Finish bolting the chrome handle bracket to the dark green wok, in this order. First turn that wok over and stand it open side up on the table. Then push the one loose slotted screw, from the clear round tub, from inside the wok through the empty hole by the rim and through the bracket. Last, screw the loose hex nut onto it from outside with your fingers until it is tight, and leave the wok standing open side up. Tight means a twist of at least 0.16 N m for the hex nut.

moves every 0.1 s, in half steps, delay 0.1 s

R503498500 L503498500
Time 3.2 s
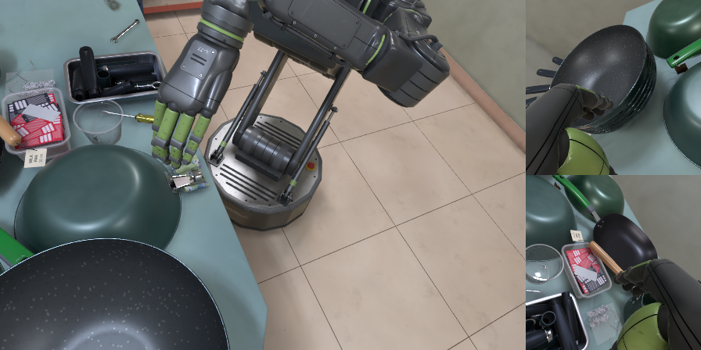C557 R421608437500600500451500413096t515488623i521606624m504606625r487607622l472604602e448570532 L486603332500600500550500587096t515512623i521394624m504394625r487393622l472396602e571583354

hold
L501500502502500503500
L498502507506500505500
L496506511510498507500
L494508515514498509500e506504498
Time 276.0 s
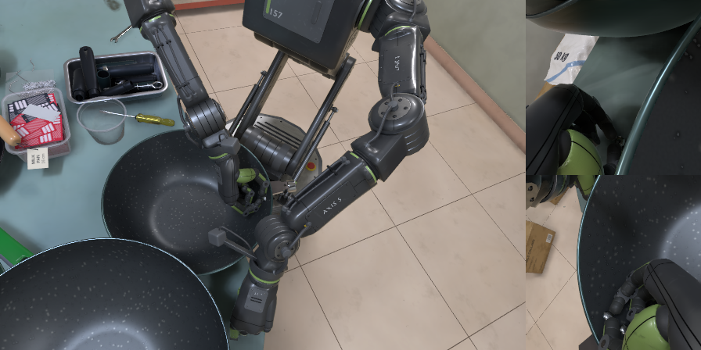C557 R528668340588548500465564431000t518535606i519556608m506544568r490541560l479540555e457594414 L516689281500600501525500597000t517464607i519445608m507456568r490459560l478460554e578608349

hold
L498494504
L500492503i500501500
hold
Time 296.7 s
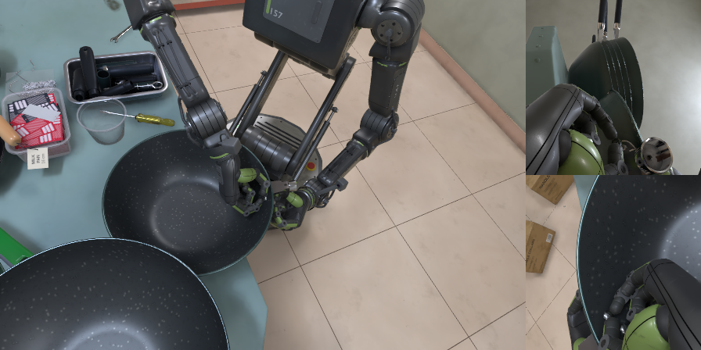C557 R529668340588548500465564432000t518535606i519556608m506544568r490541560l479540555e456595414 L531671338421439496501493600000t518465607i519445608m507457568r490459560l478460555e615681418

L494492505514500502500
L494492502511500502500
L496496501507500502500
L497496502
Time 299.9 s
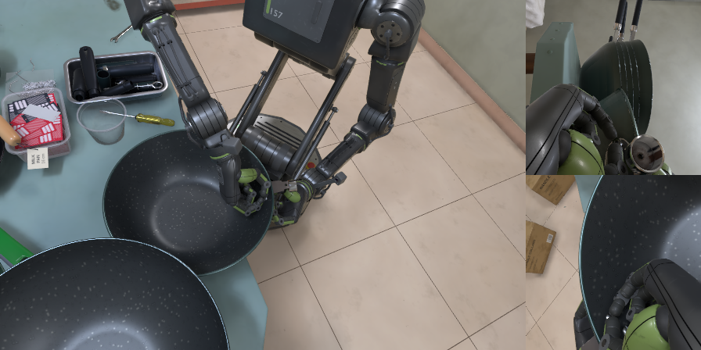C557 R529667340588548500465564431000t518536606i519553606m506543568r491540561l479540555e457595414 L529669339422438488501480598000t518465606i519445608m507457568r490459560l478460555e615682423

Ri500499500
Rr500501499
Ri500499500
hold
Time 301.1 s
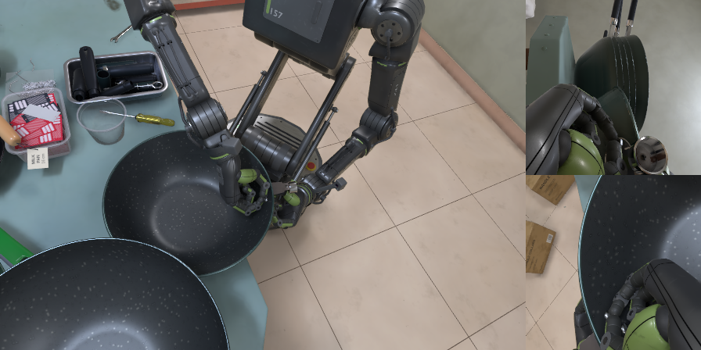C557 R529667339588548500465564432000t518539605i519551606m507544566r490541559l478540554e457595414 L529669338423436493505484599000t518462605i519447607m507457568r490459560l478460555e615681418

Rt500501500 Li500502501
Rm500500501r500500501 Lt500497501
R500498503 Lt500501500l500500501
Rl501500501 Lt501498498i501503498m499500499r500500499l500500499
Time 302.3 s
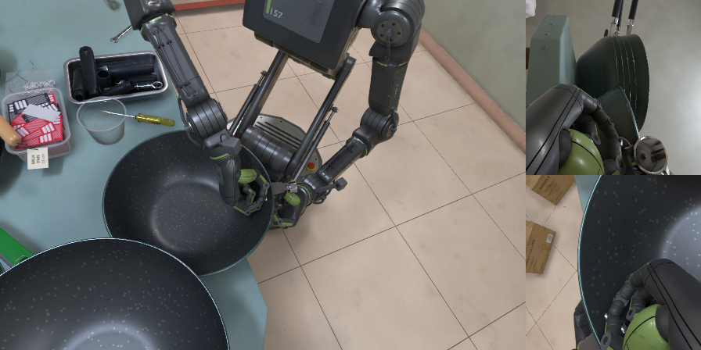C557 R529667339588548500465564432000t517539606i519551607m507544568r490541560l479540555e457595414 L529669338423436493506483598000t518460606i519449607m507457568r490459561l479460555e616681418

hold
Lm500500501r500499500
Ll500500501
L498496501494498499500r500500501
Rt500502500 L498496501487492500500t500499499i500501499
L497496500482488499500
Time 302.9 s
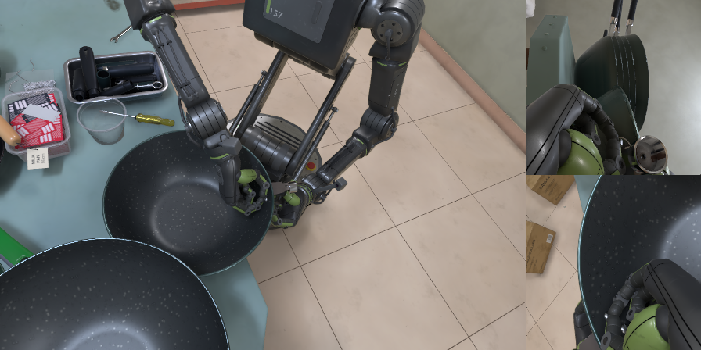C557 R529667339588548500465564432000t517539606i519551607m507544568r490541560l479540555e457595414 L529669338423436494505485599000t517460606i519449607m507457568r490459560l478459555e616681418

Rt500502499m500500499l500500499 L497496500479488498500t500498499i500502499m500499500r500500499
Ri500498500r500500499 L498496501479490498500t500497499m500499499l501500499
L498496501480490500500
Rm500500499 L498494501480488500500m500500499r500499499
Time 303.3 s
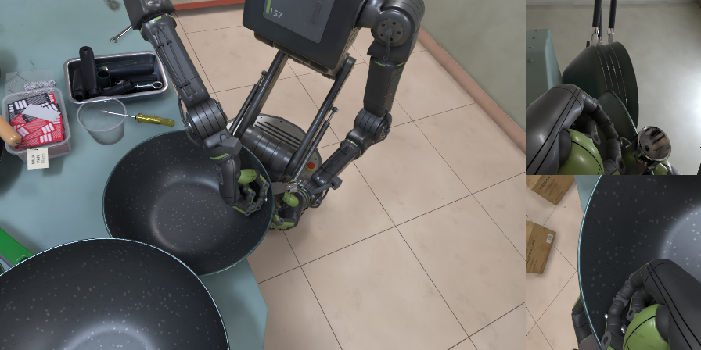C557 R529667339588548500465564432000t517539606i519551607m507544567r490541560l479540554e457595414 L529669338423436497496499600000t517460605i519449607m507456568r490459560l478459555e611683418

Rt501503499 L498494501482488499500
L498494501480488500500
L497494500480490500500
L497496500484492499500
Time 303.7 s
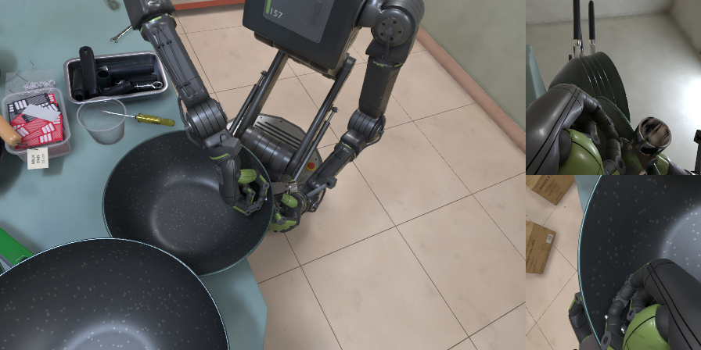C557 R529667339588548500465564432000t517539606i519550607m507544566r490541559l479540554e457595414 L529669337423436499487514598000t517460605i519449607m507456567r490458559l479459554e606683416

hold
hold
hold
R504500502
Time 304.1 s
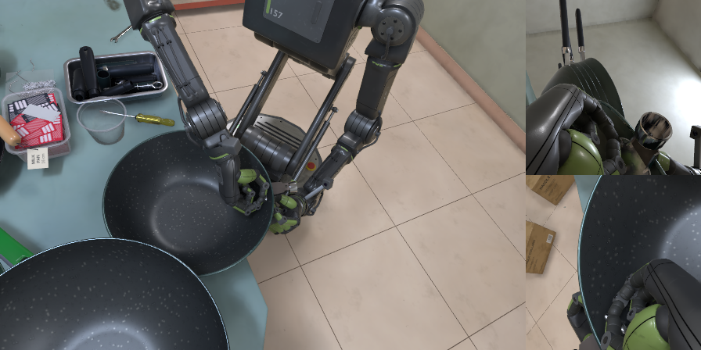C557 R529667339588548500465564431000t517539606i519550607m507544566r490541559l479540554e457595414 L529669337423436501484521596000t517460605i519449607m507456567r490458559l479459554e604683415

hold
R505500504
hold
L498494501492496499500
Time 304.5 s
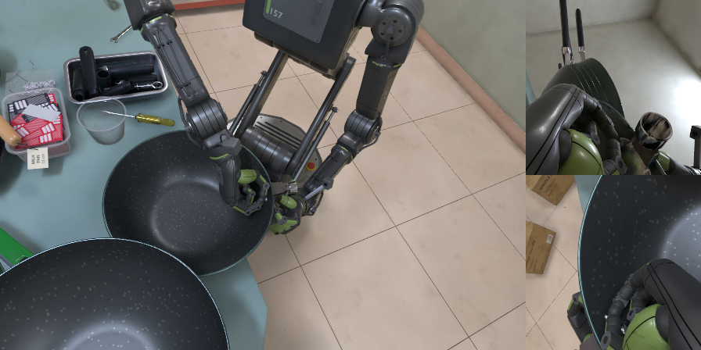C557 R529667339588548500465564432000t517539606i519550607m507544566r490541559l479540554e457595414 L529669337423436501484521596000t517460605i519449607m507456567r490458559l479459554e604683415

L498494501484490499500
L498494501482488499500
L498494501479490498500
L498494501479490498500
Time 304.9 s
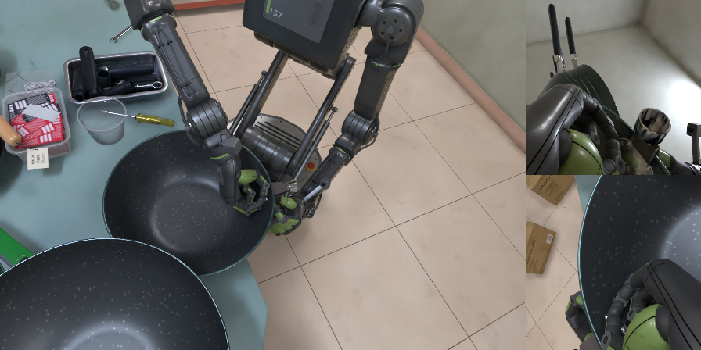C557 R529667339588548500465564432000t517539605i519550607m507544566r490541559l479540554e457595414 L529669337422437502478530593000t517460605i519449607m507456567r490458559l479459554e601684414

L498494501480488500500
L498494501480488500500
L498494501480490500500
L498494501480490500500
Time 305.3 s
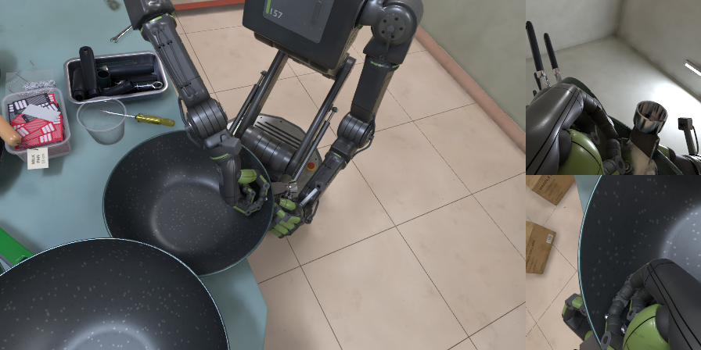C557 R529667339588548500465564432000t517539605i519550607m507544566r490541559l479540554e457595414 L529669337422438505471544585000t517460605i519449607m507456567r490458559l479459554e597683410

L498494501482490499500
L498496501489494498500
hold
hold
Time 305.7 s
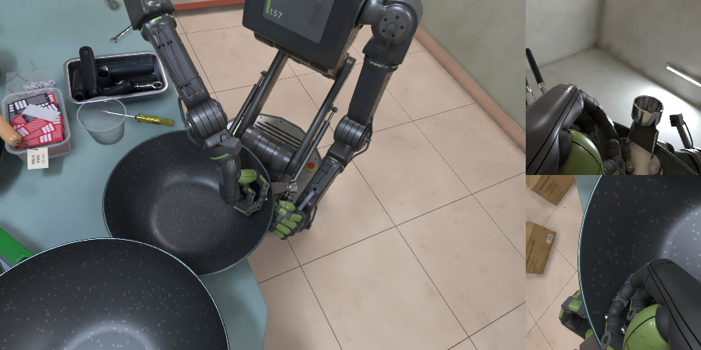C557 R529667339588548500465564432000t517539605i519550607m507544566r490541559l479540554e457595414 L529669337421439507466554577000t517460605i519449607m507456567r490458559l479459554e594682406

L498494501487494500500
L500494500476486498500
L500494500472484499500
L500494500472484499500
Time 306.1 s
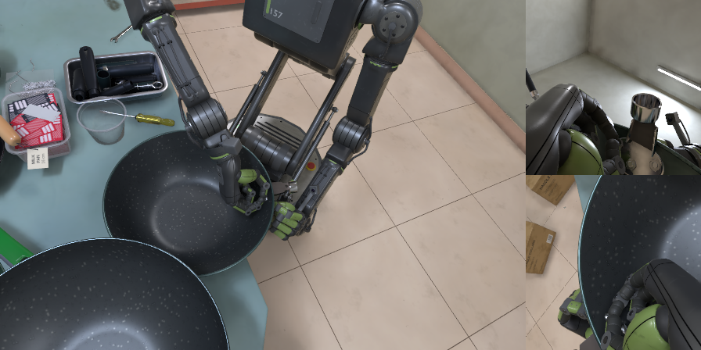C557 R529667339588548500465564432000t517539605i519550607m507544566r490541559l479540554e457595414 L529668337420440509462561570000t517460605i519449607m507456567r490458559l479459554e592682404

L500494500472484499500
L501494502472484499500
L500494503472484499500t501497499
L501494502472484499500
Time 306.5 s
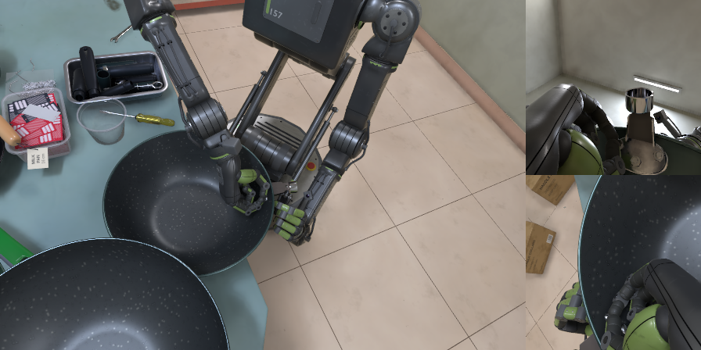C557 R529667339588548500465564432000t517539605i519550607m507544566r490541559l479540554e457595414 L530668337419443511455574550000t517460605i519449607m507456567r490458559l479459554e588679397

L501494502473486498500
L501494502473486498500
L501494502472484499500t500498500
L500494503474486499500m500500501r500500501
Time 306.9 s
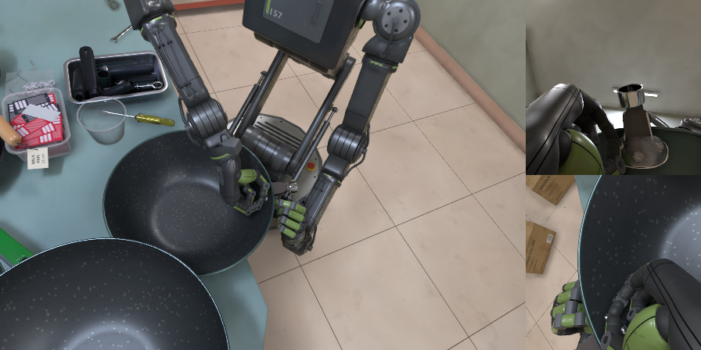C557 R529667339588548500465564432000t517539605i519550607m507544566r490541559l479540554e457595414 L530668337417446513451583528000t517460605i519449607m507456567r490458559l479459554e585675390

L500496503484492499500l500500501
hold
Lt501498499
L498496501t501499499i501501499
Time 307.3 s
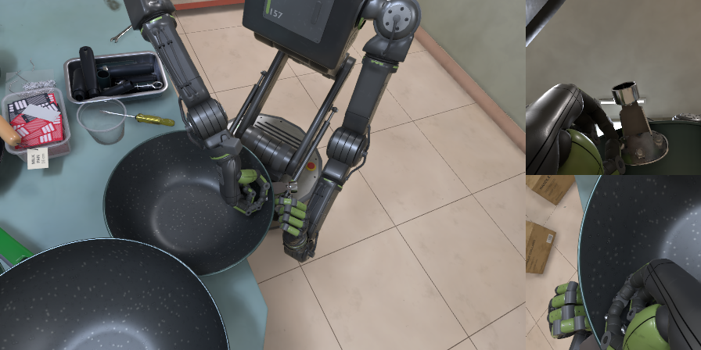C557 R529667339588548500465564432000t518539605i519550607m507544566r490541559l479540554e457595414 L530668337415448513450585514000t517460606i519449607m507456567r490458560l478459555e583673385

hold
Li500501499
Lt500498499i500502499
L500496503503500500500t500498500
